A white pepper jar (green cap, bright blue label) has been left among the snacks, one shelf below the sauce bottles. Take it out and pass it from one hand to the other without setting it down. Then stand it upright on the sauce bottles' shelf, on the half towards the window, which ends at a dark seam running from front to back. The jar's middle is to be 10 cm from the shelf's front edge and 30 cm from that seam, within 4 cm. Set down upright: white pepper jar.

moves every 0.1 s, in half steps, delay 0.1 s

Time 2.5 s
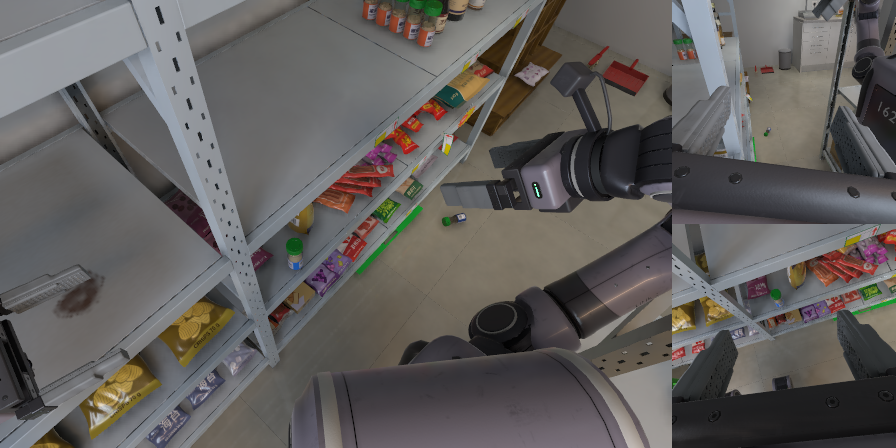C557 R550594333454573551577503564094e631600316 L443603290582508557555519419094e418656219

hold
Le494492487
Le486482467
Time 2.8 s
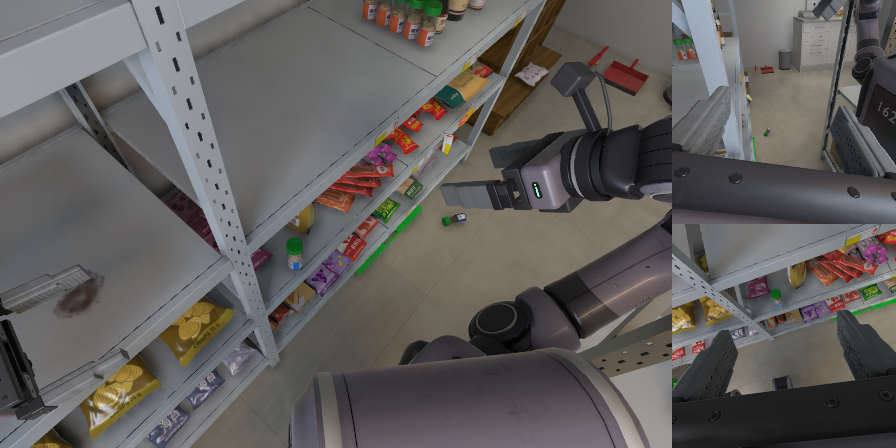C557 R550594333454573551577503564094e631600316 L443603290582507557555519419094e418656219

Le480468454
L500500500e481464451
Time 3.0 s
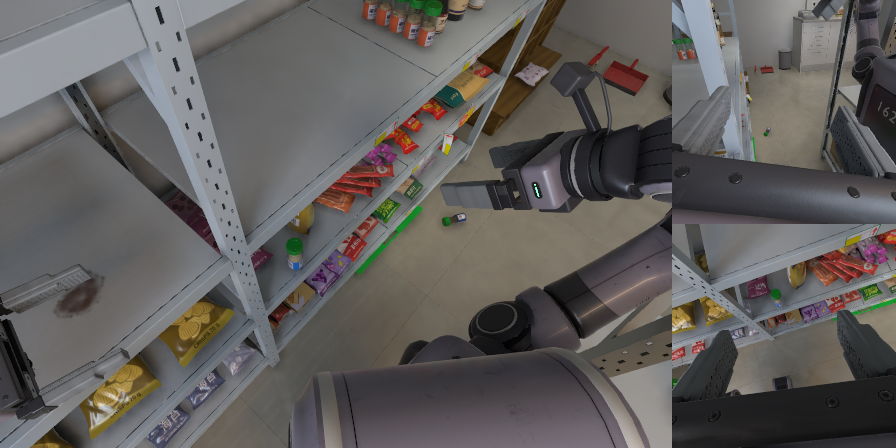C557 R550594333454573551577503564094e631600316 L443603290582508557555519419094e417654216

Le485462455
Le487460456
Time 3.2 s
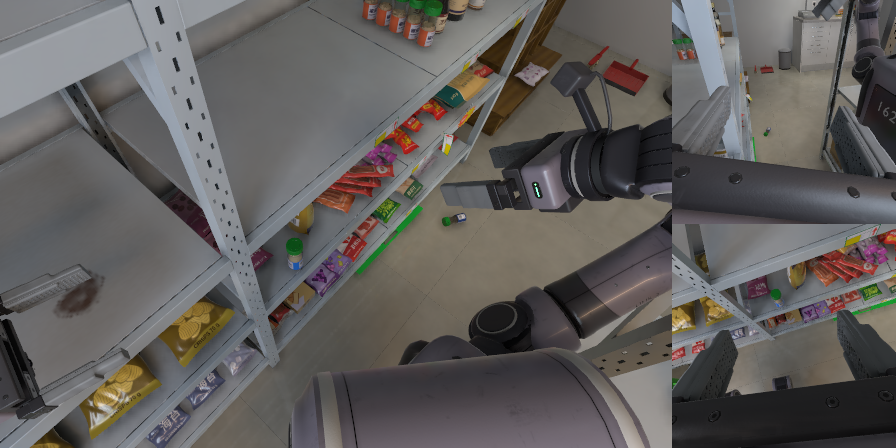C557 R550594333454573551577503564094e631600316 L443603290582508557555519419094e415650211

L500500500e490460459
Le493458460
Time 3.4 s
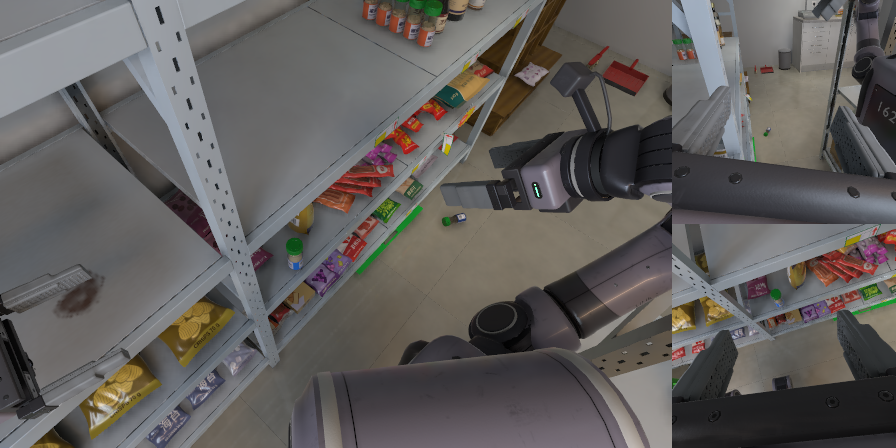C557 R550594333454573551577503564094e631600316 L443603290582508557555519419094e413646206

Le494454466
L500500500e495458470
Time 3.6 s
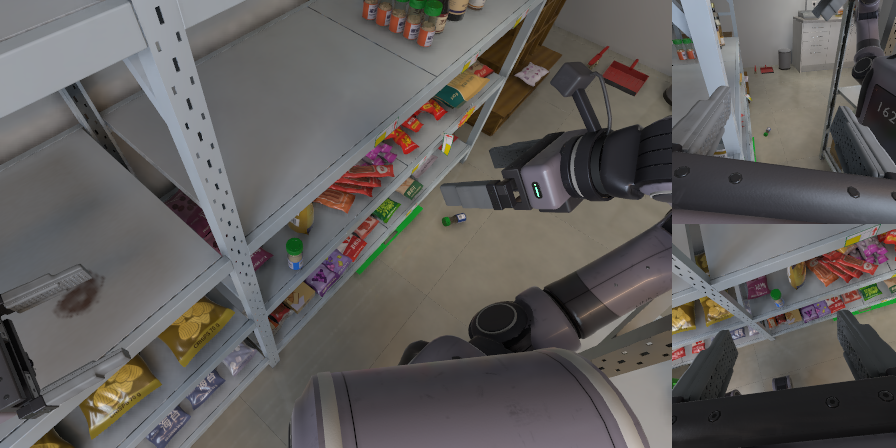C557 R550594333454573551577503564094e631600316 L443603290582507557555519419094e413642202

Le499456475
Re501502502 Le501458477
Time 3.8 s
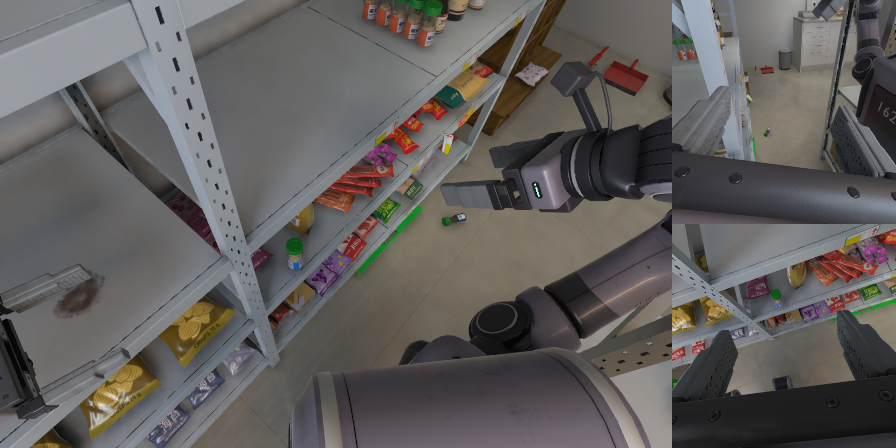C557 R550594333454573551577503564094e631600316 L443603290582507557555519419094e412637199

Le502446472
L500500500e505446474
